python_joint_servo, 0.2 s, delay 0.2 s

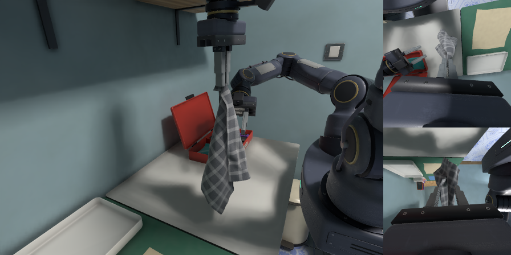R joints 38 64 72 113 -31 39 -59, 374 52 214, -18 85 -50, -98 -20 0, 38. L joints -77 7 -60 95 -13 87 4, 367 180 377, 0 -1 -100, 25 97 -1, 3. Torso joints 537. Base. Camera 190 631 451, 47 -81 -36, -87 -49 -4
right.servo_j([0.657, 1.122, 1.261, 1.971, -0.543, 0.679, -1.025])
right.gripper.move(0.038)
left.servo_j([-1.342, 0.120, -1.044, 1.664, -0.226, 1.521, 0.071])
left.gripper.move(0.003)
torso.move(0.537)
base.move(0.000, 0.000, 0.000)

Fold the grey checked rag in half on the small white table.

left.gripper.move(0.006)
